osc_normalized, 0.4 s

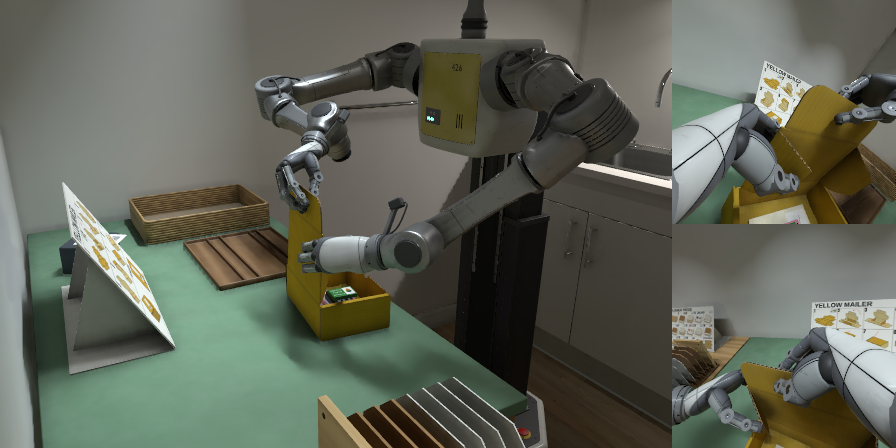R 598 150 1069, 8 67 -74, 100 -5 6, 0, tips 17 43 133, 24 56 135, 3 55 135, -12 53 130. L 598 200 977, -11 -90 -42, -99 15 -6, 35, tips 13 -17 135, 25 -70 135, 6 -68 135, -11 -68 131. Base. Camera 1070 1127 1396, -46 -83 -33, -88 48 0

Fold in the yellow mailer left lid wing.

[0.000, 0.000, 0.000, 0.000, 0.000, 0.000, 1.00, 0.000, 0.000, 0.000, 0.000, 0.000, 0.000, 0.000, 0.000, 0.000, 0.000, 0.000, 0.000, 0.022, -0.030, -0.007, -0.001, 0.001, 0.032, 0.47, 0.000, 0.000, 0.000, 0.000, 0.036, 0.000, 0.000, 0.041, 0.001, 0.000, 0.041, 0.000, 0.000, 0.000, 0.000]
